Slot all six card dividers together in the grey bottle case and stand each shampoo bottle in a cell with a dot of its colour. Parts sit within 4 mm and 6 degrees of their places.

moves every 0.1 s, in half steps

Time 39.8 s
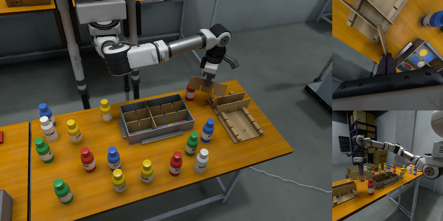C547 R553670445500600500465500406002e467622418

R448500473501538503500
R448500471501538503500
R447500470500538500500e443500488
R446500472500538500500e445518482
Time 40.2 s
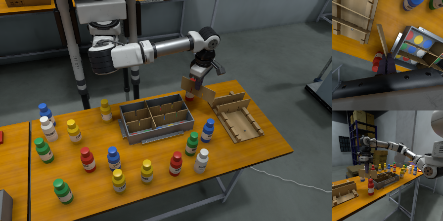C547 R542670439500600500441500419002e455620415

R446500472500538500500e448518485
R448500471499540502500
R448500471499540502500
R448498473500538500500
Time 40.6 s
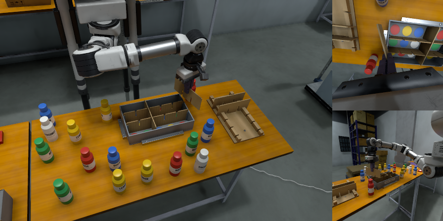C547 R531670433500600500420500440002e444622413

R448502473500538500500
R450506473500536500500
R466514483502528501500
R482520490502520501500
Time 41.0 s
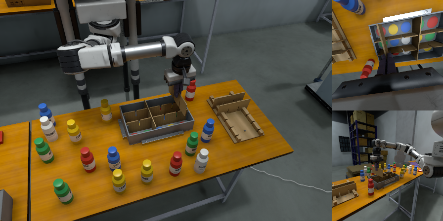C547 R521671428500600500408500461002e432621414

R495516496
hold
R500500500
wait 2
R501510498
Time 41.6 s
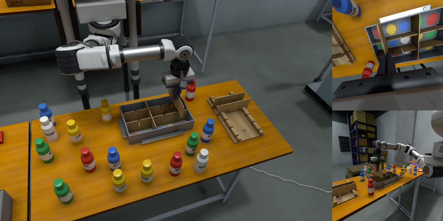C547 R520673428500600501406500465002e431621414

R501518498
R501526498
R500528500
R500536500
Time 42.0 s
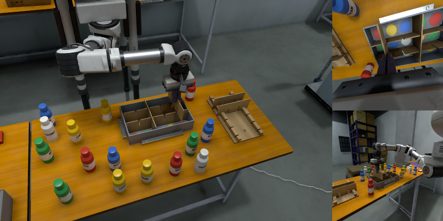C547 R520678427500600501406500465002e431623413

R500546500
R500554500
R500554500
R500546500
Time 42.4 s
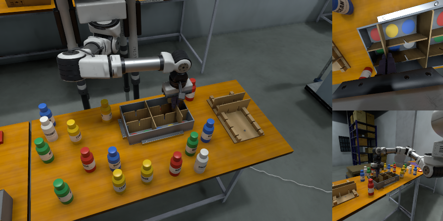C547 R520687427500600501406500465002e431627412

R500536500
R500526500e502520494
R500518500
R500510500
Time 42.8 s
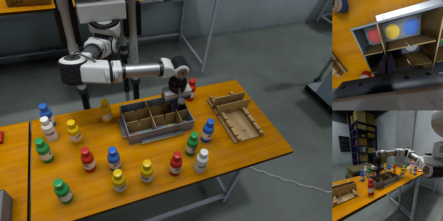C547 R520693427500600501406500465002e432630411

hold
R500504500
hold
hold
R500500500500500500500
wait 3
R500502500500500500518
hold
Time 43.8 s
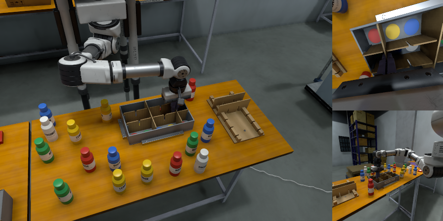C547 R520693427500600501406500465002e432630411

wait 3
R500500500
hold
hold
R500488500
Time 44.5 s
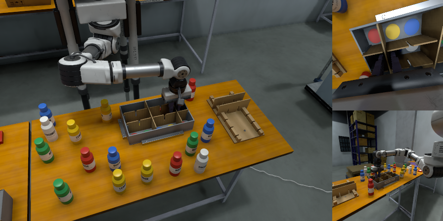C547 R520693427500600501406500465020e432631411

R500470500
R504446501
R508432502500498500500
R518436508500488500500
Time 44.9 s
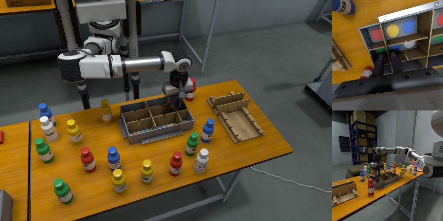C547 R521684428500600500406500465020e432626412

R532452512500476500503
R544470514500466500500
R551484518500462500500
R555496520500462500500
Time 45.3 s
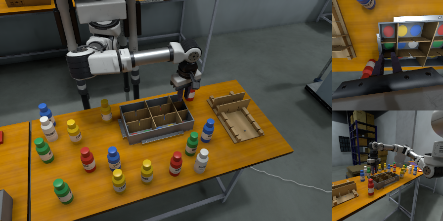C547 R528676430500600501415500448020e441624413

R557500520500462500503
R555502518500462500500
R555502518500462500500
R555502518498462499500
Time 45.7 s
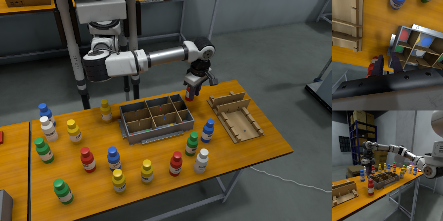C547 R541676434499600501435500424023e454626413

R555502520498462499500
R555504520500462500500
R555504520501462498500
R555502520501462498500
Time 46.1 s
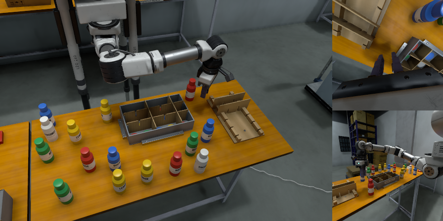C547 R553677438499600500458500409023e466628415

R555500520500462500500
R555502518500462500500
R555502518501462498500
R555502520501462498500
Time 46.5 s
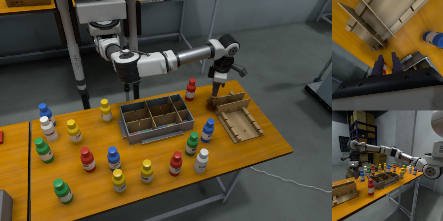C547 R564677442500600501485501401023e478630419

R555502520498462499500
R555502520498462499500
R555502520500462500500
R555504520501462498500
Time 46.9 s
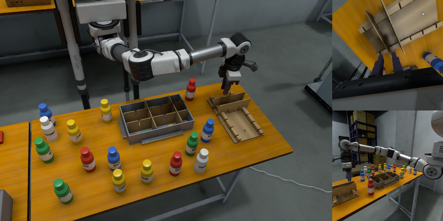C547 R576678446499600500513500401023e489632424

R551508516501464498500
R536516512500472500500
R519522506500482500500
R506516502499490497500
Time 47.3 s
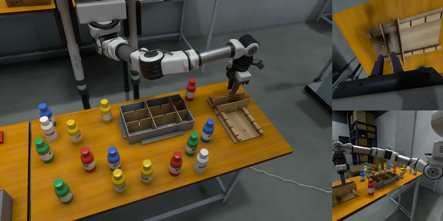C547 R583680449499600500532501405023e497634429

hold
R500500500500500500500
hold
hold
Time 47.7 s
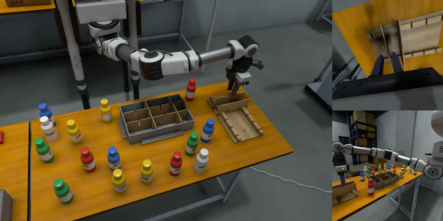C547 R584681449500600500535500406023e497635429

hold
R501512498
R503526499
R503540499
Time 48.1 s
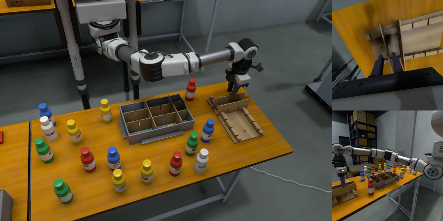C547 R584685449500600500535500406023e497636429

R502546501
R500540500
R500528500
R500514500
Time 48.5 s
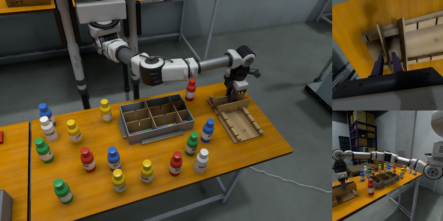C547 R584692449500600500535500406023e497640428

R500504500
hold
R500500500500500500477
R500500500
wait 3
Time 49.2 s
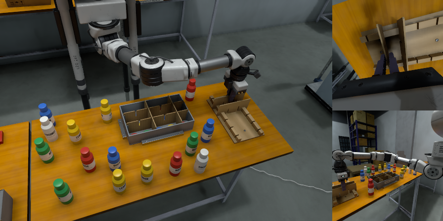C547 R584692449500600500535500406011e497640427

hold
hold
hold
R500486500
R500470500
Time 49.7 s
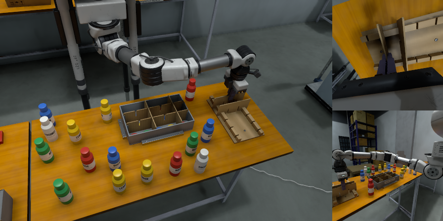C547 R584691449500600500535500406002e497640428

R496442499
R489424496500502500500
R475422492500512500500e483470495
R464436488499524502500e472472489
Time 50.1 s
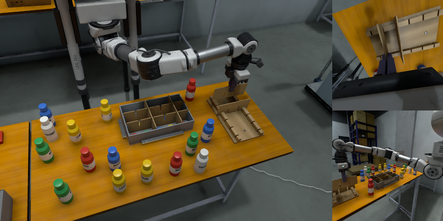C547 R581676448500600500529500404002e495633428

R451454482499532502500
R441468481500536500500
R436482477500540500500
R434492477502540501500
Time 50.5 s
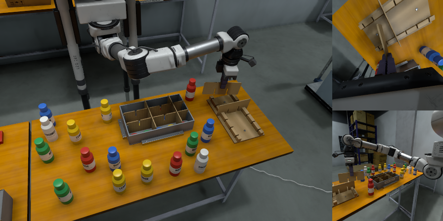C547 R568670444500600500502500400002e484628422

R434498477502538501500
R432498476500538500500
R432498476499538502500
R431498478501540503500
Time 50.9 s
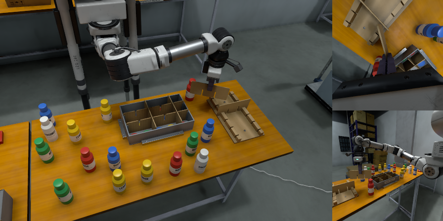C547 R556670439500600500478500402002e470626417

R431500478502540501500
R432500476500538500500
R432500476499538502500
R434500477499538502500
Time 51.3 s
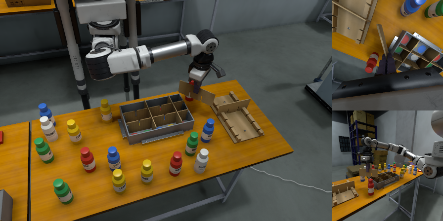C547 R540670434500600500448500414002e455624414

R434500477500538500500e431500493
R432500476500538500500e428498496
R432500476502540501500
R431498478502540501500
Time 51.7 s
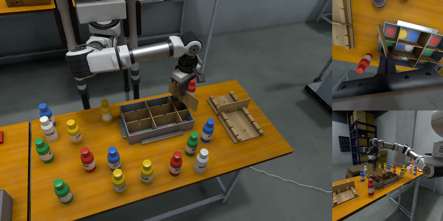C547 R526670429500600501426501433002e439623413

R431500478499538502500
R432500476499538502500
R434502477500538500500
R440504479500536500500
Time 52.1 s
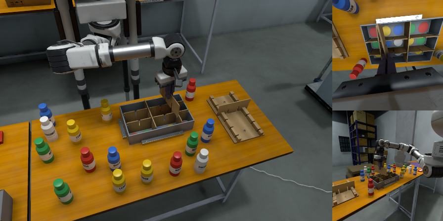C547 R513670425500600500412500453002e424622415

R458514487500526500500
R479522493501516503500
R494516498501508503500
R498506499
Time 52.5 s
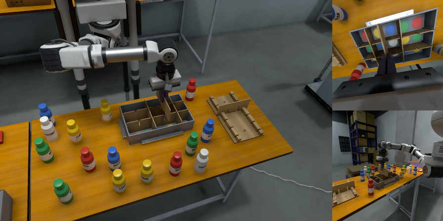C547 R507673423499600501406500465002e418622417

R500500500
hold
hold
R501508498
R501518498498500499500
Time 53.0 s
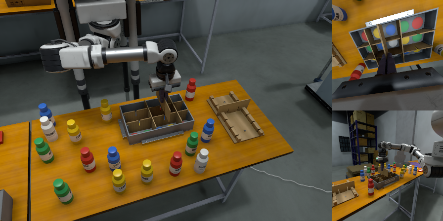C547 R507674423499600501406500465002e418622417

R502526501
R502530501
R500538500
R500546500
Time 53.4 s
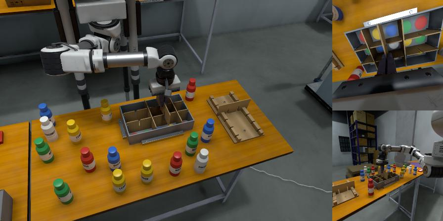C547 R507681423500600500406500465002e418624416

R501552498e499530489
R501554498
R500548500
R500536500
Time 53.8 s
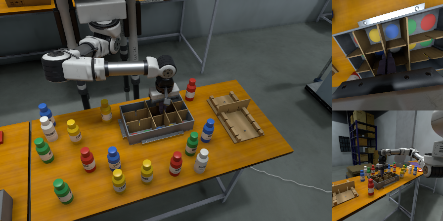C547 R507690423500600500406500465002e418629414

R500526500
R500520500
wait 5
R500500500
hold
hold
hold
R500500500500500500518
R500502500
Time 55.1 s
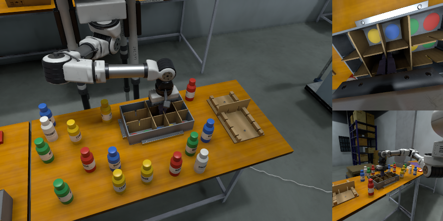C547 R507693423500600500406500465002e418631414

hold
hold
R501502498
hold
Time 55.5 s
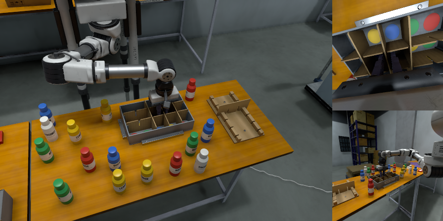C547 R507693423500600500406500465020e418631413

hold
hold
R500488500
R502470501
R504446501
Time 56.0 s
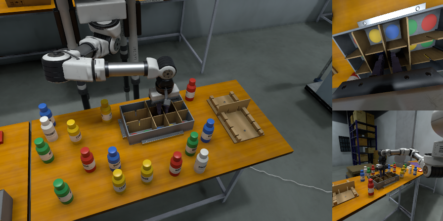C547 R508691423500600500406500465020e418630414

R510430503500498500500
R525432508500486500500
R545448510500474500503
R559472513502464501500
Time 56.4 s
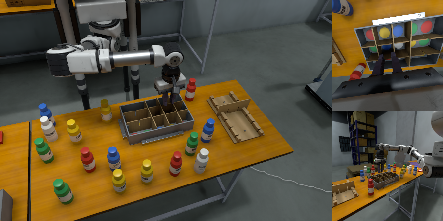C547 R514677424500600500411500454020e423624414

R565490513502462501500
R569498514500462500500
R569500514498462499500
R568502516500462500500
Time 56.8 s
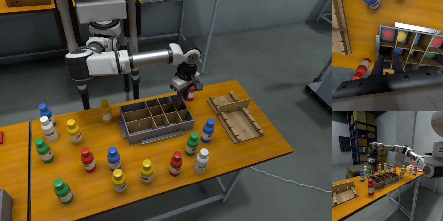C547 R529676427499600500428500431023e438625412

R569504514500462500500
R571504514501462498500
R571502514501460498500
R569502514501462498500
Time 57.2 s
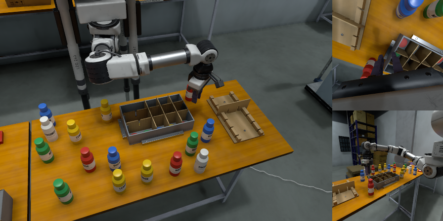C547 R543677430500600501450500413023e454627412

R569502514498462499500
R569502514498462499500
R568502516500462500500
R569502514501462498500
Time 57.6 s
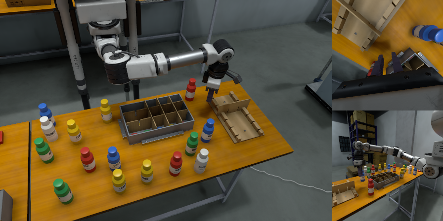C547 R558677433499600500476500403023e469629415

R569502514501462498500
R569502514500462500500
R569502514498462499500
R569502514499462497500
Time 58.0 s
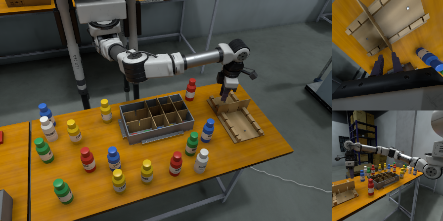C547 R571677435499600500500500400023e483631421

R569502514501462498500
R567504513500462500500
R563508514500464500500
R543516510501472498500
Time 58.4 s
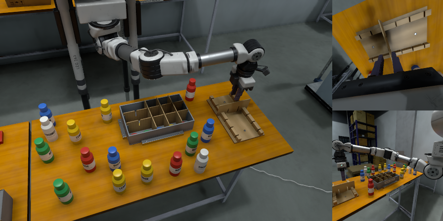C547 R586679439499600501530501404023e496634429

R520522504499482497500
R506516500
R502506501500498500500
hold
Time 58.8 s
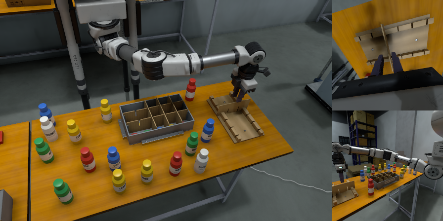C547 R587681439500600500535500406023e499635430

hold
hold
R501512498
R503526499
R503540499
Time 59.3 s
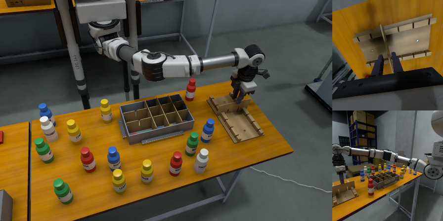C547 R588685439500600501535501406023e499637430

R501546498
R501540498
R501528498
R500512500
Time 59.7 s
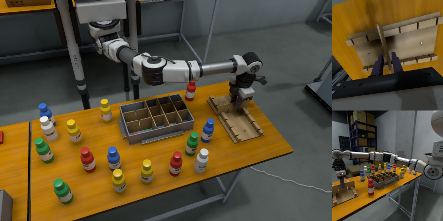C547 R588692438500600500535501406023e499640429

hold
hold
R500500500500500500477
hold
hold
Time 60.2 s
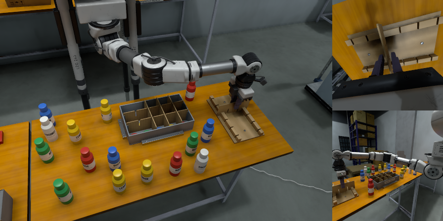C547 R588692438500600500535501406013e498641429

hold
hold
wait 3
R500486500
R500470500
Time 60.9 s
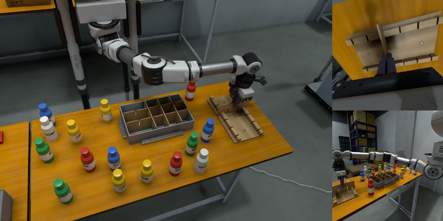C547 R588692438500600500535501406002e498640429

R496442501
R486424498500502500500
R461426492500516500500
R436444484500530500500e446474466
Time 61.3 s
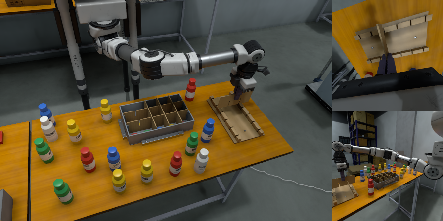C547 R584678438500600500531500405002e495633428

R419468478499538502500
R411486478501538503500
R408494479502538501500
R408496479500540500500
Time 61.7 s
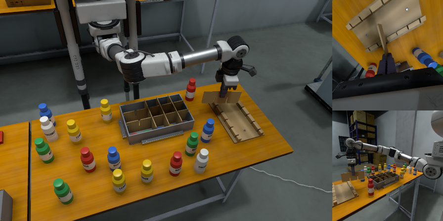C547 R569674434500600500507500400002e479630419

R406496478499540502500
R406496478499540502500
R406496478502540501500
R408496479502538501500
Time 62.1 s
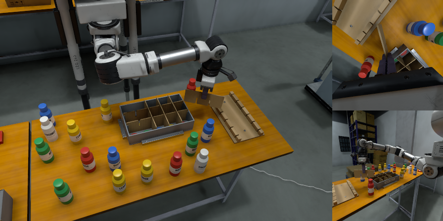C547 R547673429500600500475500403002e459628413

R408496479502538501500
R408496479499538502500
R406496478499540502500
R406496478499540502500e406498504
